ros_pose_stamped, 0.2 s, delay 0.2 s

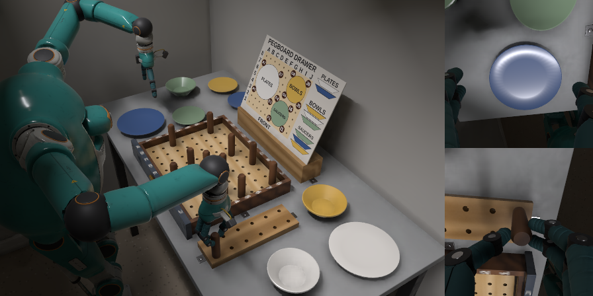R 397 -443 107, -1 1 -100, -95 -32 0, 19, tips 0 -17 146, 12 19 147, -12 18 147. L 374 316 166, 0 0 -100, 0 -100 0, 126, tips 0 75 145, 12 -74 147, -12 -74 147. Base. Camera 199 -1130 974, 24 74 -62, 95 -32 -2
right_pose: {position: {x: 0.3967, y: -0.4433, z: 0.1075}, orientation: {x: -0.811, y: 0.584, z: 0.006, w: 0.002}}
right_gripper: {position: 0.0186}
right_thumb: {thumb_x: 0.0000, thumb_y: -0.0172, thumb_z: 0.1457}
right_index: {index_x: 0.0115, index_y: 0.0191, index_z: 0.1472}
right_middle: {middle_x: -0.0115, middle_y: 0.0179, middle_z: 0.1468}
left_pose: {position: {x: 0.3743, y: 0.3158, z: 0.1662}, orientation: {x: -1.000, y: -0.001, z: -0.001, w: 0.001}}
left_gripper: {position: 0.1261}
left_thumb: {thumb_x: 0.0000, thumb_y: 0.0751, thumb_z: 0.1454}
left_index: {index_x: 0.0115, index_y: -0.0740, index_z: 0.1466}
left_middle: {middle_x: -0.0115, middle_y: -0.0740, middle_z: 0.1466}
base: {forward: 0.0000, left: 0.0000, turn_left: 0.000}

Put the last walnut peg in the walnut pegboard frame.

right_pose: {position: {x: 0.3968, y: -0.4434, z: 0.1077}, orientation: {x: -0.811, y: 0.584, z: 0.006, w: 0.002}}
right_gripper: {position: 0.0000}
right_thumb: {thumb_x: 0.0000, thumb_y: 0.0008, thumb_z: 0.1376}
right_index: {index_x: 0.0115, index_y: 0.0060, index_z: 0.1423}
right_middle: {middle_x: -0.0115, middle_y: 0.0043, middle_z: 0.1415}
left_pose: {position: {x: 0.3742, y: 0.3158, z: 0.1659}, orientation: {x: -1.000, y: -0.001, z: -0.001, w: 0.001}}
base: {forward: 0.0001, left: -0.0001, turn_left: 0.000}
